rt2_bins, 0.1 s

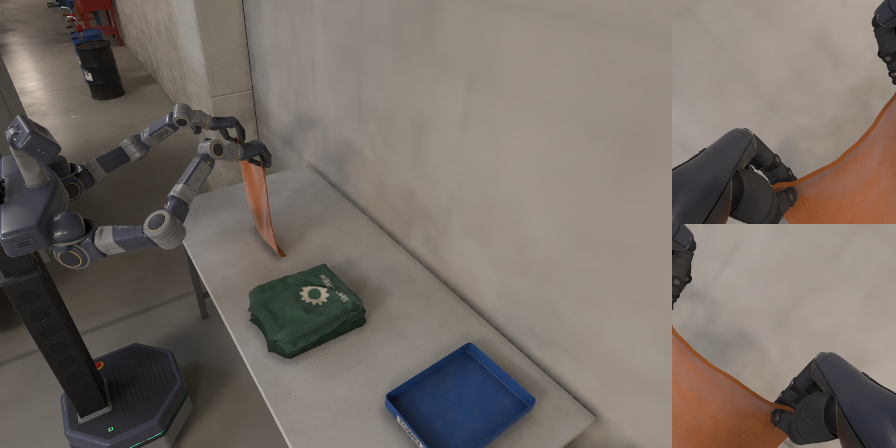R 729 -144 447, 46 11 -88, 85 22 48, 0, tips 15 40 124, 18 53 126, 4 46 125, -12 47 121, -28 49 109. L 728 67 447, 46 -11 -88, -85 20 -48, 0, tips 15 -38 123, 22 -49 125, 6 -49 126, -12 -47 121, -28 -49 110. Base. Camera 215 -1534 1231, 41 70 -59, 86 -51 -1

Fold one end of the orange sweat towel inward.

0 119 128 124 128 129 128 255 128 128 128 128 128 128 128 128 128 128 128 128 128 128 128 120 128 125 129 129 128 255 128 128 128 128 128 128 128 128 128 128 128 128 128 128 128 128 128 128
